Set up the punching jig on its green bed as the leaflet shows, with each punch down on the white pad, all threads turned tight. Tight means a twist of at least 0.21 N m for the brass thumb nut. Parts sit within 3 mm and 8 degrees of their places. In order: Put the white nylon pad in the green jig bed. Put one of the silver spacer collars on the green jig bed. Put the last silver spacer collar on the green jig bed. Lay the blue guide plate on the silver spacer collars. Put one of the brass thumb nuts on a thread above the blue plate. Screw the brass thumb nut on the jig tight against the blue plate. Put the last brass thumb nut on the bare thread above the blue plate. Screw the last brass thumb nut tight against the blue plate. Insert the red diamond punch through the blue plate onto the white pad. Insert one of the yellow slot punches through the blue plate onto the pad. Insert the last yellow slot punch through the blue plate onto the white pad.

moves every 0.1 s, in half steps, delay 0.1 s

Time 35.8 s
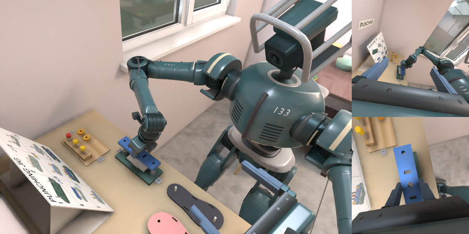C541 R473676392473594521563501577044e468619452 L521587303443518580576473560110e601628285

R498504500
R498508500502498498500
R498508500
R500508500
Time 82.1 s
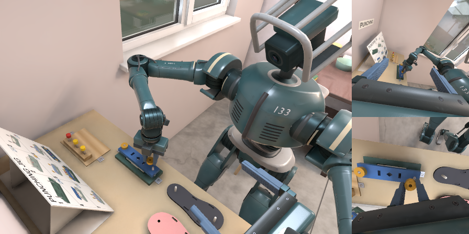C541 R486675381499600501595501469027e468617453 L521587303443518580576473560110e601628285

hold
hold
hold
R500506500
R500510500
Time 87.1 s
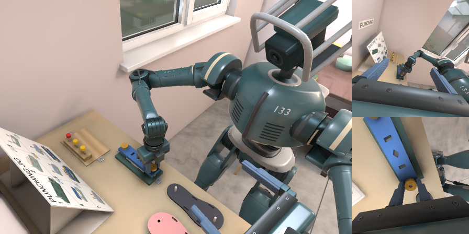C541 R488683379500600501575500566036e470632451 L521587303443518580576473560110e602628285

R500500500500400500500
R500500500500382498500
R500500500500378498500
R500500502500378500500
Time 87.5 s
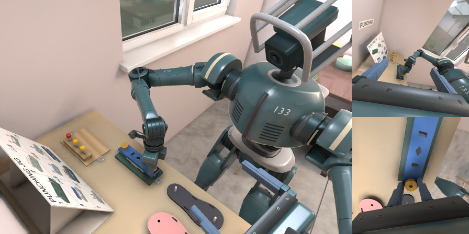C541 R488683379500600501512499599036e469630451 L521587303443518580576473560110e601628285

R500498500498378500500
R500500500500378498500e496484500
R500500500500378498500
R498500500500380500500
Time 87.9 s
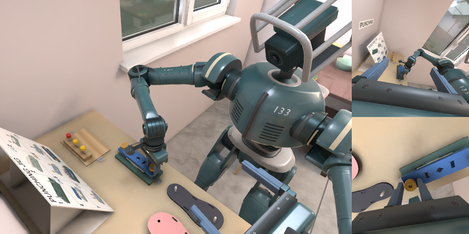C541 R488683379500600501430499571036e469628451 L521587303443518580576473560110e601628285

R500500500500378500500
R500500500500376498500
R500500500500376498500
R500500500500378500500e498488498
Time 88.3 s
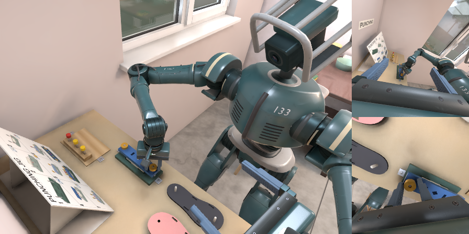C541 R488683379500600501400500500036e469626451 L521587303443518580576473560110e601628285

R500500500500378500500
R500500500500378498500
R500500500500378498500
R500500500500380498500
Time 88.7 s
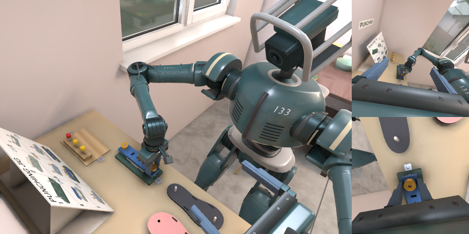C541 R488683379499600501438500422036e468624451 L521587303443518580576473560110e602628285

R500500500500378498500e498490500
R500500500500378500500
R500500500500378500500
R500500500500378498500
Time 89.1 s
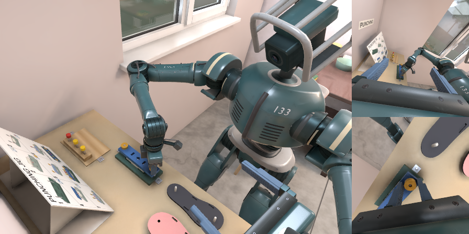C541 R488683379499600501533501406036e468623451 L521587303443518580576473560110e602628285

R500500500500378498500e498488500
R500500500500378498500
R500500500500386500464
R500500500500428500500
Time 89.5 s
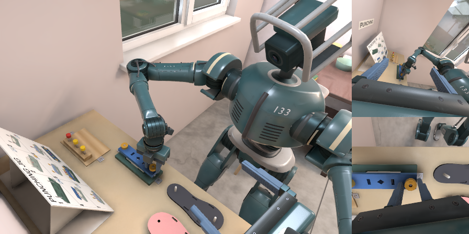C541 R488683379500600501594501466036e468621450 L521587303443518580576473560110e602628285

R500500500500472500500
hold
R498500500500508500500
R498500500500550500500
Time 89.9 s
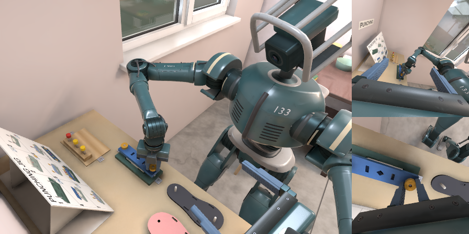C541 R489683379500600501599501487027e468621450 L521587303443518580576473560110e602628285

R498500500500596502500
R498500500500618502500
R498500500500622502500e500502502
R498500500500622502500
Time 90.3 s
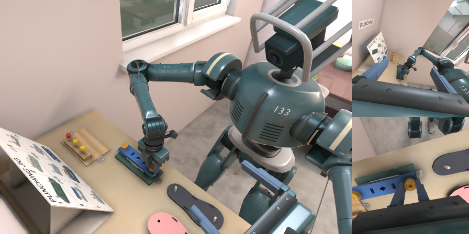C541 R489683379500600500569500427027e468622451 L521587303443518580576473560110e601628285

R500500500500622502500
R500500500500622502500
R500500500502620502500
R500500500502622502500
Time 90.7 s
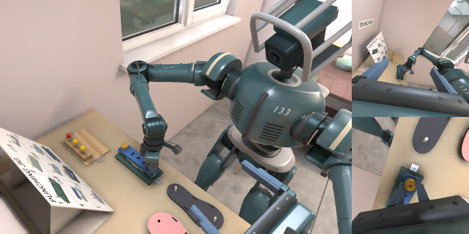C541 R488683379500600500486500401027e468623451 L521587304443518580576473560110e602628285

R500500498500624502500e500502498
R500500498500622502500
R500500498500622500500
R498500498500622502500
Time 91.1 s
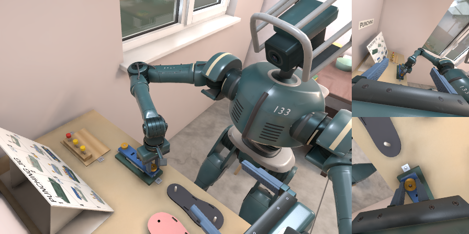C541 R489683379500600500420500440027e468624451 L521587304443518580576473560110e601628285

R498500498500622502500
R498500498500622502500
R498500498500622502500
R498500498500622502500e500502500
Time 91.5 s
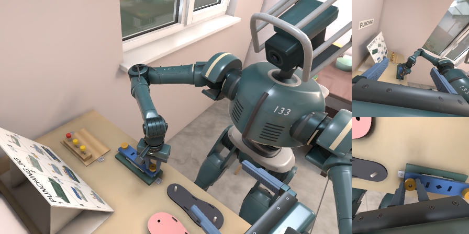C541 R489683379500600500407500536027e469627451 L521587303443518580576473560110e602628285

R498500498500622502500
R496500498502622502500
R496500498502622502500
R496500498502622502500
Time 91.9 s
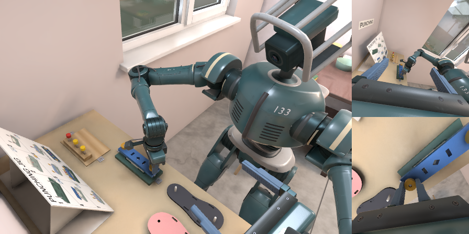C541 R489683379500600500460500592027e469628452 L521587303443518580576473560110e602628285

R496500498502622502500
R496500498502622502500
R496500500502614502500e502506496
R496500500502572502500
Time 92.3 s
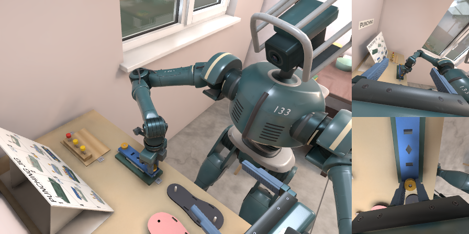C541 R489683379500600500547500588027e470631452 L521587304443518580576473560110e602628285

R496500500502528502500
hold
hold
R496500500500488500510
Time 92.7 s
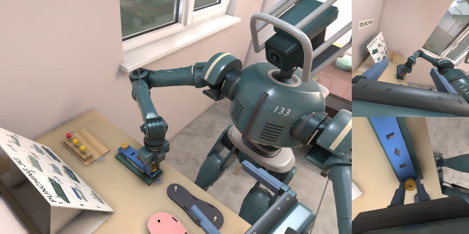C541 R489683379500600500573500569027e470632451 L521587303443518580576473560110e601628285

R496500500500472500509
R500500500502434500500
R502500500500398500500
R500500500500380500500
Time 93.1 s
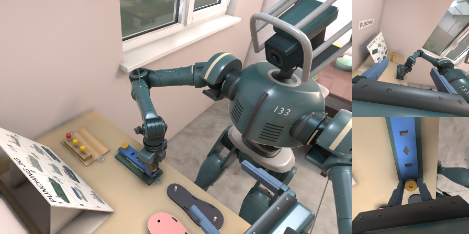C541 R488683379500600500545500589036e470631451 L521587303443518580576473560110e601628285

R500500502500378500500e496484500
R500500500500378500500
R500500500500378500500
R500500500500378498500
